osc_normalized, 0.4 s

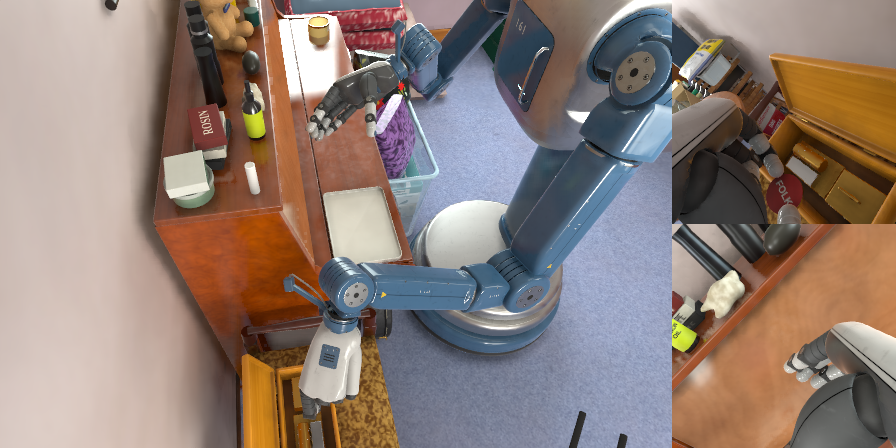R 583 12 974, 44 82 -36, 78 -55 -31, 136, tips 21 -16 175, 30 148 177, 6 149 178, -18 150 173, -40 147 146. L 704 517 714, -4 -4 -100, -41 -91 5, 21, tips 23 -37 155, 24 -94 156, 9 -64 89, -14 -61 79, -31 -60 72. Camera 717 801 1652, -9 -60 -80, -99 16 0

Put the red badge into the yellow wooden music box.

[0.000, 0.001, 0.000, 0.000, 0.000, 0.000, -1.00, 0.000, 0.000, 0.000, 0.000, 0.000, 0.000, 0.000, 0.000, 0.000, 0.000, 0.000, 0.000, 0.000, 0.000, 0.000, 0.064, 0.048, -0.245, -0.042, 0.227, 0.179, 0.92, 0.000, 0.000, 0.000, 0.000, 0.000, 0.000, 0.000, 0.000, 0.000, 0.000, 0.000, 0.000, 0.000, 0.000, 0.000]
